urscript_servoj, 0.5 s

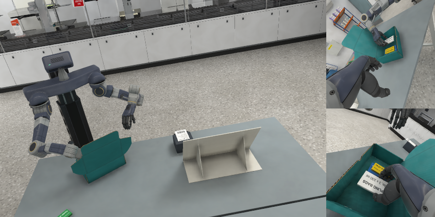R joints 22 67 -61 57 92 -91 -58, 532 -75 856, -19 -1 -98, -1 100 0, 49, tips 15 14 124, 21 78 125, 4 78 125, -12 78 122, -28 75 109. L joints 64 61 -53 104 86 -91 -37, 458 235 965, 16 -2 -99, -43 90 -9, 71, tips 15 -3 124, 21 -90 125, 4 -90 125, -13 -90 122, -27 -92 108. Torso joints 503. Base. Camera 1915 -316 1932, -76 43 -50, 55 82 -14
servoj([0.3846, 1.1728, -1.0570, 0.9861, 1.6044, -1.5871, -1.0134]) # right
rq_move(125) # right
set_thumb([0.015, 0.014, 0.124]) # right
set_index([0.021, 0.078, 0.125]) # right
set_middle([0.004, 0.078, 0.125]) # right
set_ring([-0.012, 0.078, 0.122]) # right
set_little([-0.028, 0.075, 0.109]) # right
servoj([1.1119, 1.0679, -0.9292, 1.8174, 1.5058, -1.5889, -0.6534]) # left
rq_move(66) # left
set_thumb([0.015, -0.003, 0.124]) # left
set_index([0.021, -0.090, 0.125]) # left
set_middle([0.004, -0.090, 0.125]) # left
set_ring([-0.013, -0.090, 0.122]) # left
set_little([-0.027, -0.092, 0.108]) # left
set_torso([0.503])
set_base([0.000, 0.000, 0.0000])

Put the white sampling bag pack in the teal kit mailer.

servoj([0.3833, 1.1136, -1.0841, 0.9509, 1.5767, -1.5305, -1.0757]) # right
rq_move(163) # right
set_thumb([0.015, 0.036, 0.120]) # right
set_index([0.021, 0.066, 0.123]) # right
set_middle([0.004, 0.071, 0.124]) # right
set_ring([-0.013, 0.076, 0.121]) # right
servoj([1.1126, 1.0647, -0.9316, 1.8170, 1.5034, -1.5875, -0.6559]) # left
set_torso([0.504])
